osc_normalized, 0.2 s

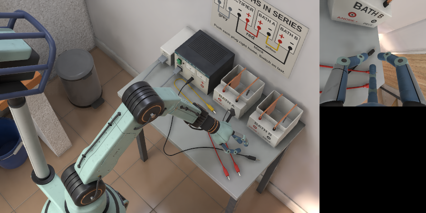R 535 -253 915, 38 -66 -65, -58 -72 38, 27, tips 0 -21 147, 19 11 147, -19 11 147. Base. Camera -132 -551 2391, 33 39 -86, 71 -70 -4

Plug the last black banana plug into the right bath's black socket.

[0.004, -0.117, -0.090, 0.038, 0.018, -0.075, 0.62, 0.000, 0.000, 0.000, 0.000, 0.000, 0.000, 0.000, 0.000, 0.000, 0.000, 0.000, 0.000]
